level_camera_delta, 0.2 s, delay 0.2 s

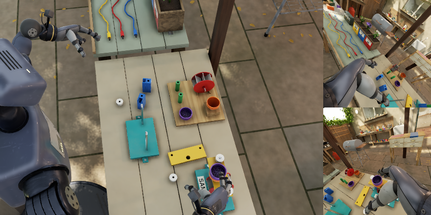R 163 1100 393, -25 64 72, 94 0 33, 96, tips 15 -12 123, 21 106 124, 4 106 125, -13 107 122, -28 104 102. L -248 1078 926, 78 48 -40, -34 -22 -92, 96, tips 15 12 123, 23 -106 124, 6 -106 125, -10 -40 66, -21 -39 60. Base. Camera 1403, 2 86 52, 100 -2 0

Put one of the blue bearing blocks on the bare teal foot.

R500500500 L584505484503503510500t500500500i499500500m500500500r500500500l501500500 B500500500
